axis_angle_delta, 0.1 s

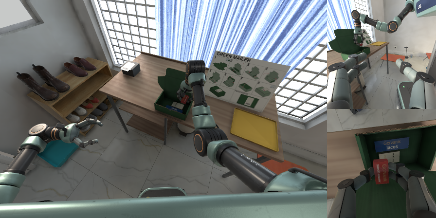R 627 -149 890, 13 4 -99, 51 86 10, 27, tips 0 -23 145, 12 21 146, -12 22 146. L 396 298 930, 2 -100 -4, -99 -1 -14, 66, tips 0 42 146, 12 -41 146, -12 -41 147. Base. Head -2 52. Camera 129 0 1435, 61 -2 -79, -3 -100 0

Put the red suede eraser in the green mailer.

right position: 1.9 2.1 -0.6; rotation: -0.26 0.85 0.46 5.4; gripper: 1.2; thumb: 0.0 0.9 -0.3; index: 0.0 -0.7 -0.2; middle: 0.0 -0.6 -0.2
left position: 0.0 -0.1 0.0; gripper: 6.6; thumb: 0.0 0.0 0.0; index: 0.0 0.0 0.0; middle: 0.0 0.0 0.0
base: 0.0 0.0 0.0
head: 0.0 0.1
